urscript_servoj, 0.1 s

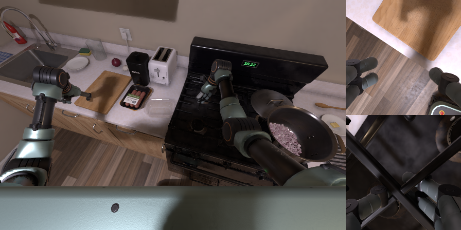R joints 44 -2 54 12 -99 62, 630 -169 1015, -4 23 -97, 51 -84 -22, 4, tips 0 -16 143, 12 7 146, -12 3 144. L joints 20 37 97 22 -97 102, 562 486 1110, 32 26 -91, 24 -95 -19, 66, tips 0 42 142, 12 -40 142, -12 -41 143. Torso joints 893. Base. Head 0 57. Camera 130 0 1640, 54 0 -84, 0 -100 0
servoj([0.7728, -0.0282, 0.9352, 0.2126, -1.7329, 1.0875]) # right
rq_move(247) # right
set_thumb([0.000, -0.016, 0.143]) # right
set_index([0.012, 0.007, 0.146]) # right
set_middle([-0.012, 0.003, 0.144]) # right
servoj([0.3439, 0.6462, 1.6983, 0.3820, -1.6932, 1.7822]) # left
rq_move(122) # left
set_thumb([0.000, 0.042, 0.142]) # left
set_index([0.012, -0.040, 0.142]) # left
set_middle([-0.012, -0.041, 0.143]) # left
set_torso([0.893])
set_base([0.000, 0.000, 0.0000])
set_head([0.0002, 0.9984])

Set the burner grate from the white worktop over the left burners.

servoj([0.7517, -0.0322, 0.9967, 0.1988, -1.7471, 1.0902]) # right
rq_move(255) # right
set_thumb([0.000, 0.006, 0.130]) # right
set_index([0.012, -0.015, 0.134]) # right
set_middle([-0.012, -0.016, 0.133]) # right
servoj([0.3348, 0.6540, 1.7049, 0.3904, -1.6882, 1.7888]) # left
rq_move(121) # left
set_index([0.012, -0.040, 0.143]) # left
set_base([0.000, 0.000, 0.0001])
